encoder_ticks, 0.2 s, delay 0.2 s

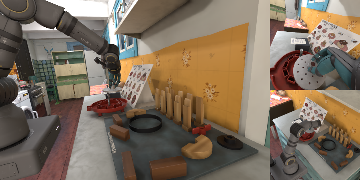R joints 5 20 21 105 49 45 -53, 449 238 168, -33 33 -88, 71 70 0, 19, tips 13 24 104, 19 55 105, 3 56 105. Torso joints 561. Base. Camera 353 -484 282, 29 93 -20, 95 -31 -8
2100,2272,2287,3238,2603,2558,1443,19,13,24,104,19,55,105,3,56,105,561,0,0,2048

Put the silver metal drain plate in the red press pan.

2034,2211,2299,3216,2547,2537,1567,4,17,50,93,17,37,98,3,45,101,562,0,0,2048
